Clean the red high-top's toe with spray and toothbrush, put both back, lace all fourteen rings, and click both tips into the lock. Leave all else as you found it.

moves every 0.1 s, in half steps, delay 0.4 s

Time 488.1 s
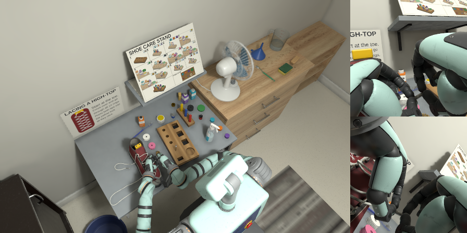C557 R489844408464572560456431557000t515532590i516543592m505536557e581838404 L485846406546560565550542425000t514469591i516456592m506463557e478849286

Rt500497500i500503500
Rt500496500i500504500
Rt500494500i499508500m500500502
Rt500497500m500500504
Rm500500504
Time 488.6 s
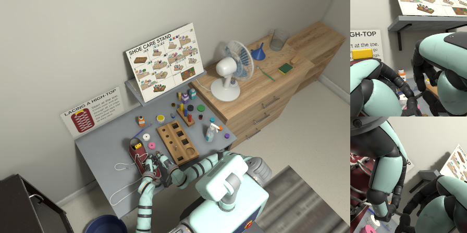C557 R489844408464572560456431557000t515530590i516545592m505537557e581838404 L485846406546560565550542425000t514469591i516456592m506463555e478849286

Ri499502499m500500503
R513502504498500500500m500500502 L506498499
R533502514494500499500 L506496499500500498500
R549500523485498497500 L504490499500500490500
R555500530475496495500e551482541 L504478499500498482500
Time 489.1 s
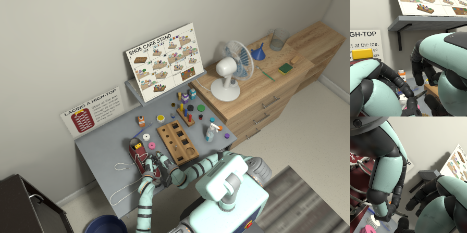C557 R489844408464572560456431557007t515526590i515553592m505536561e581838404 L485846406546560565550542425000t515469591i516456592m506463555e478849286

R546498517468494494500e539482535 L508464498499496476500
R527492491464494493500e512492512 L510454500501496471500
R511486473464494493500e491500498 L511448502500496469500
R506486470464494493500e484502493 L511446502500496469500
R506486470464496493500e480504492 L510446500502496469500
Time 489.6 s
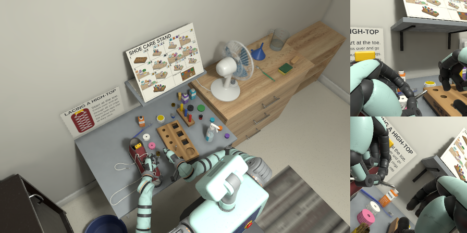C557 R499844414465581547452442566007t515526590i515553591m505536562e591838409 L485842406551555566555537425000t515469591i516456592m506463555e478849287

R508488470464496493500 L513444502502496469500
R509488472466494494500 L511446504500496469500
R507488474468494494500 L509446502500494469500
R506492478476496494500 L505444505501494475500
L496440509501494484500
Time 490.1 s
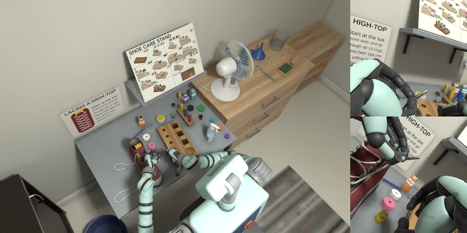C557 R502841407469594514446471579007t515526590i515553591m505536562e592841406 L487826407563538568567519428000t515469591i516456592m506463555e481850292

L488440512500494488500
R504500497500500500500 L486440513500494490500
L488440512502492489500
L488438512502492489500
L488438512502494489500
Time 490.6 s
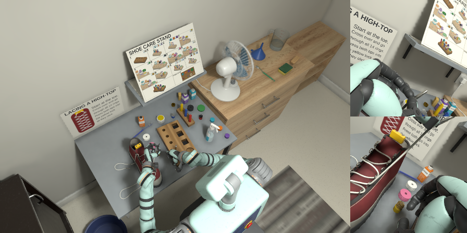C557 R503838402473596493442490581007t515526590i515553591m505536562e588844400 L487810410566523572573503432000t515469591i516456592m506463555e483849302

L488438512500494490500
L486440513500492490500e470456547
L488440512502492489500
L488438511502492489500
L488438511500492488500
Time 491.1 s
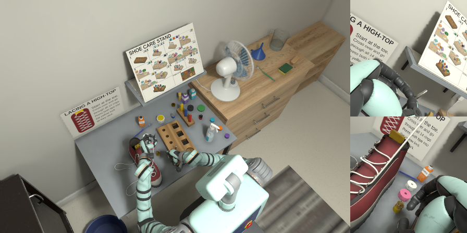C557 R504838402473596493442490581007t515526590i515553591m505536562e588844400 L482792414563515576577495437000t515469591i516456592m506463555e479843314

L488438511500494490500
L487438507502494491500
L487440496504492491500
L486440482507492493500
L485440476507494497500
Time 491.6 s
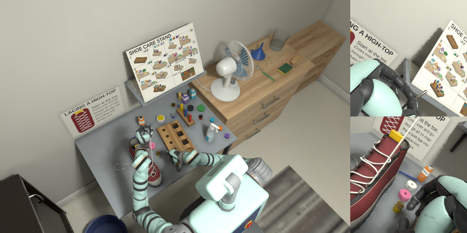C557 R504838402473596493442490581007t515526590i515553591m505536562e588844400 L478775419559508580580487442000t515469591i516456592m506463555e474832326

L485440474507494497500
L485440474509494496500
L485440474509496496500
L485442474507496497500
L483442475507494497500
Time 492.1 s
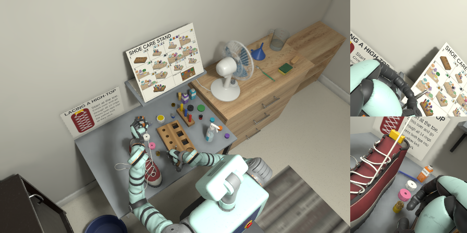C557 R504838402473596493442490581007t515526590i515553591m505536562e588844400 L472758416554501584583484446000t515469591i516456592m506463555e470822333

L483440475507494497500
L485440474507494497500
L485440474509494496500
L487442474509494496500
L485442474507494497500
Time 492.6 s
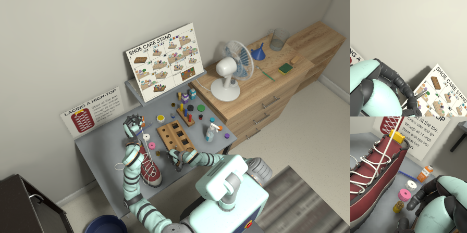C557 R504838402473596493442490581007t515526590i515553591m505536562e588844400 L467742410550492586585485450000t515469591i516456592m506463555e465813336

L485440474507494497500
L485440474507494497500
L487440474507494497500
L487440474509494494500
L485442474509494496500
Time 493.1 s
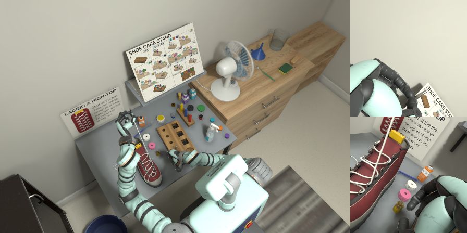C557 R504838402473596493442490581007t515526590i515553591m505536562e588844400 L461725405545484588587486453000t515469591i516456592m506463555e461802338

L485442474507494497500
L487442474507494497500
L492456479507496497500
L498480488
hold
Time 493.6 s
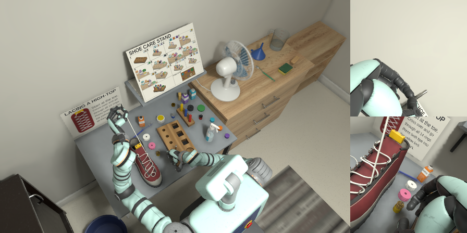C557 R504838402473596493442490581007t515526590i515553591m505536562e588844400 L455708399539476589589486457000t515469591i516456592m506463555e458789339

R501502496
hold
hold
L507498495
hold
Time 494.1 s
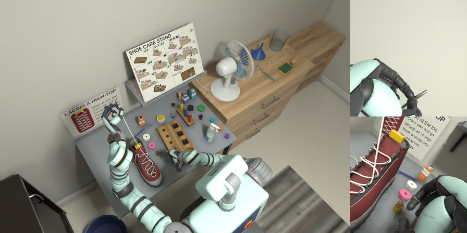C557 R504838402473596493442490581007t515526590i515553591m505536562e588844400 L453701396536472589590486459000t515469591i516456592m506463555e457782338

R503500495 L507500495
hold
R503500495
hold
hold
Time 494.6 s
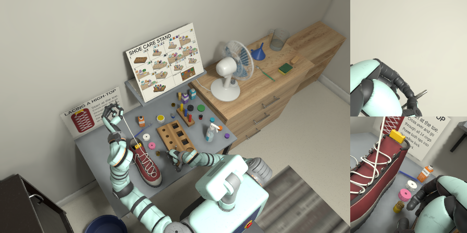C557 R503839402473596493442490581007t515526590i515553591m505536562e588844400 L453700396536472589590486459000t515469591i516456592m506463555e457782339

hold
hold
hold
hold
hold
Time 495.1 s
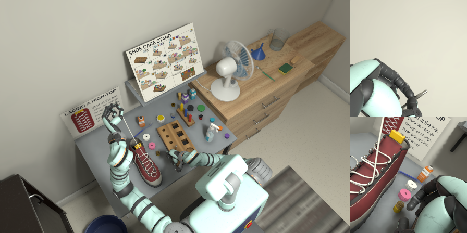C557 R504839402473596493442490581007t515526590i515553591m505536562e588844400 L453701396536472589590486459000t515469591i516456592m506463555e457782339

hold
hold
L505498495
L505490495496502501500
L503480495492502502500
L503476495493502503500
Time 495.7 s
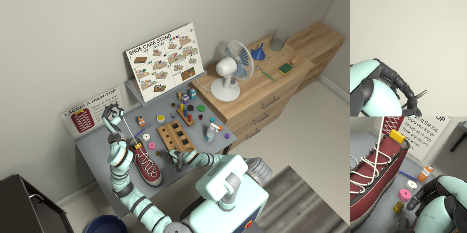C557 R504839402473596493442490581007t515526590i515553591m505536562e588844400 L453701396536472589590486459000t515469591i516456592m506463555e457782339

L505478493493502503500
L505486493
hold
hold
hold
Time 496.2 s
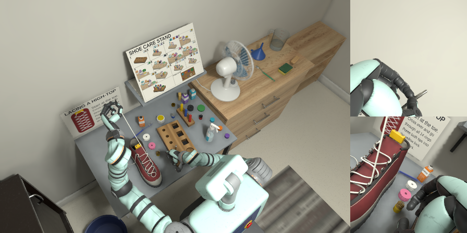C557 R504839402473596493442490581007t515526590i515553591m505536562e588844400 L453697395538477590590486458000t515469591i516456592m506463555e456777338

R503500495
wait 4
L502502491498500502500
L490512467492504514500
L474522442487510525500
L465526427483512528500e467516456
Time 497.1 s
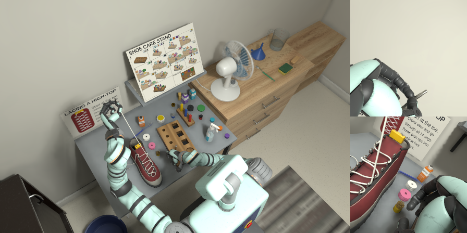C557 R504838402473596493442490581007t515526590i515553591m505536562e588844400 L453696395538478590590486459000t515469591i516456592m506463555e456774338

L463528426481512530500e472514459
L462528430481510530500e476512460
L461532434481510530500e481514463
L452544440483510528500e486526470
L441558446485510527500
